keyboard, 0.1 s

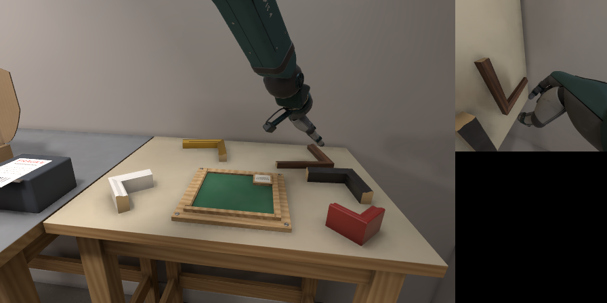R 241 211 645, 68 73 1, -2 0 100, 23, tips 15 21 124, 15 73 125, 6 44 74. Camera 296, 1 36 93, 100 -2 0

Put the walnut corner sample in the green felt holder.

> f5
